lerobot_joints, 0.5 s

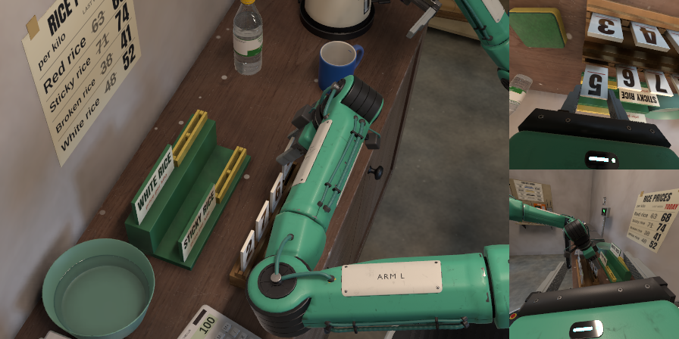R joints 9 34 22 129 -69 76 -49, 444 -255 309, 32 95 -7, 92 -29 28, 110. L joints 76 18 -83 114 45 -97 86, 554 -22 134, 54 -3 -84, 6 100 1, 50. Torso joints 601. Camera 306 908 1316, 20 -58 -79, -95 -33 0
{"right_j1.pos": 9.3, "right_j2.pos": 33.6, "right_j3.pos": 22.3, "right_j4.pos": 129.4, "right_j5.pos": -68.5, "right_j6.pos": 76.5, "right_j7.pos": -49.3, "right_grip.pos": 100, "left_j1.pos": 75.7, "left_j2.pos": 17.8, "left_j3.pos": -83.4, "left_j4.pos": 113.5, "left_j5.pos": 45.2, "left_j6.pos": -96.7, "left_j7.pos": 86.4, "left_grip.pos": 45, "t1.pos": 600.6}

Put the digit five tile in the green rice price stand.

{"right_j1.pos": 9.4, "right_j2.pos": 33.7, "right_j3.pos": 22.3, "right_j4.pos": 129.4, "right_j5.pos": -68.5, "right_j6.pos": 76.4, "right_j7.pos": -49.2, "right_grip.pos": 100, "left_j1.pos": 81.6, "left_j2.pos": 19.3, "left_j3.pos": -78.8, "left_j4.pos": 102.7, "left_j5.pos": 51.2, "left_j6.pos": -92.3, "left_j7.pos": 74.9, "left_grip.pos": 34, "t1.pos": 599.8}
